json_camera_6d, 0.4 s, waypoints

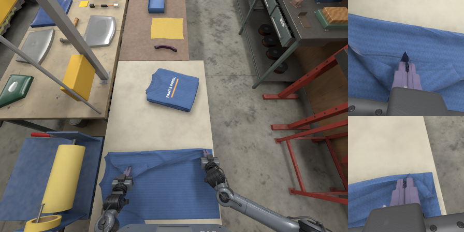R 196 230 840, -1 -32 95, 100 -1 1, 4. L -265 320 794, 0 -33 95, 100 -1 0, 4. Base. Head 0 69. Camera 900, 0 -36 -93
{"right": {"position": [0.196, 0.230, 0.840], "rotation": [-0.005, -0.946, -0.323, 1.000, -0.008, 0.008], "gripper": 0.004}, "left": {"position": [-0.265, 0.320, 0.794], "rotation": [-0.011, -0.945, -0.325, 1.000, -0.011, -0.001], "gripper": 0.004}, "base": [0.000, 0.000, 0.000], "head": [0.000, 1.201]}

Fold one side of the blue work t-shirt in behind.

{"right": {"position": [0.196, 0.224, 0.833], "rotation": [0.001, -0.956, -0.293, 1.000, -0.001, 0.005], "gripper": 0.000}, "left": {"position": [-0.265, 0.302, 0.783], "rotation": [-0.011, -0.956, -0.294, 1.000, -0.011, 0.000], "gripper": 0.000}, "base": [0.000, 0.000, 0.000], "head": [-0.001, 1.201]}
